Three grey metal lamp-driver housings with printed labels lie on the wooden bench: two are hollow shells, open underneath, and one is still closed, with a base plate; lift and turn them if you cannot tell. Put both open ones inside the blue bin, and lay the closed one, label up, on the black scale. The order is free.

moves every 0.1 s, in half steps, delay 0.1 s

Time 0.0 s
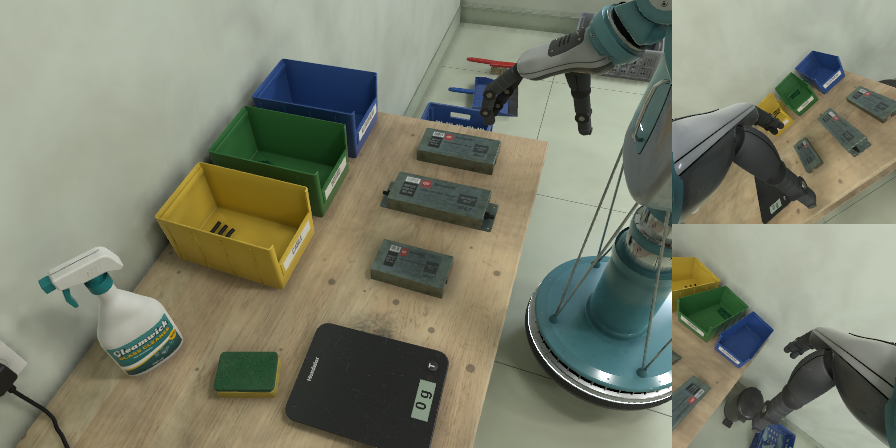C549 R547601490500600500408500539096t515488623i521606624m504606625e618581528 L560616390500600500592500461096t515512623i521394624m504394625e605617333

hold
R500504500 L500504500
R498514501e499510503 L498514501e494516502
R498526501e498520504 L498526501e489532505
R497538502e494532506 L496536500e485544507
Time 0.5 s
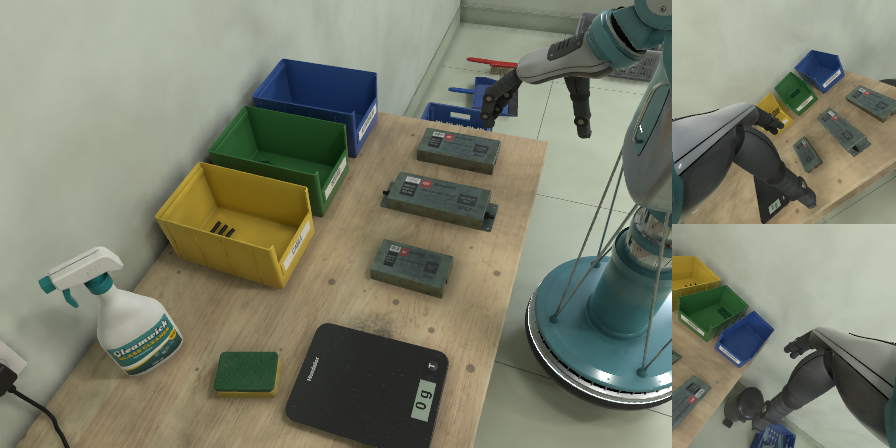C549 R547604490500600500408500539096t515488623i521606624m504606625e618584528 L560619391500600500592500461096t515512623i521394624m504394625e604620333

R496548500499500498500e492540510 L497546499499500498500e485552507
R498556501e490546514 L500556500e489560505
R498558501e487548517 L498558501e490564504
R500550500e490542514 L498550501e490554504
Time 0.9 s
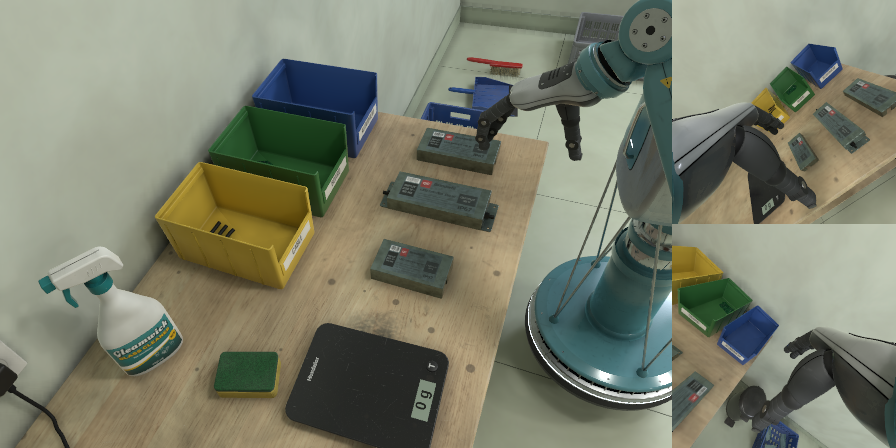C549 R546616490500600500408501539096t515488623i521606624m504606625e616593531 L559630391500600500592500461096t515512623i521394624m504394625e602633334

R500542500e491538508 L500540500e489548505
R500540500e489540509 L500542500e485550507
R500540500e489538509 L498540501e485548507
R498540501e489536509 L500540500e487546506
